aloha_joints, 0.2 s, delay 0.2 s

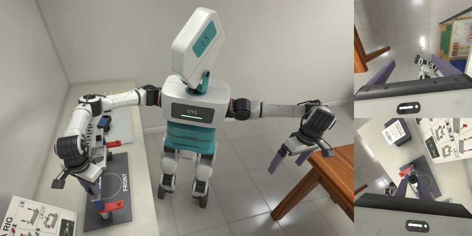R joints 107 40 -90 66 -82 105 -142, 556 -312 296, 0 0 -100, -19 -98 0, 30. L joints 168 79 -135 111 -66 115 -119, 316 415 348, 0 0 -100, 48 -88 0, 128. Torso joints 398. Base. Camera 837 39 989, -73 -12 -67, -19 98 4
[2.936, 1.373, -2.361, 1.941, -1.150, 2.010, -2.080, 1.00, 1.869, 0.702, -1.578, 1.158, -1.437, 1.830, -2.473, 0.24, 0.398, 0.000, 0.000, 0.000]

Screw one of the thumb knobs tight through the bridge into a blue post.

[2.935, 1.373, -2.361, 1.941, -1.150, 2.010, -2.080, 1.00, 1.846, 0.716, -1.581, 1.184, -1.443, 1.806, -2.465, 0.00, 0.398, 0.000, 0.000, 0.000]
